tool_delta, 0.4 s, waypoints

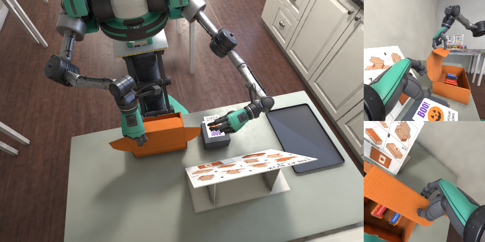R -176 697 370, -4 97 23, 17 24 -96, 37, tips 15 20 124, 24 72 126, 6 72 125, -10 42 63, -22 40 57. L 111 756 440, -76 65 10, 51 48 72, 46, tips 15 -16 124, 24 -77 125, 6 -77 125, -10 -40 66, -21 -39 59. Base. Camera 927, -3 86 52, 100 4 0

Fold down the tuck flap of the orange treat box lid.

R499497461521500500505t501498500i500502500m500503500r500499501l501500502 L500500500500500500500t500500500i500500500r500500500l500499499 B500500500
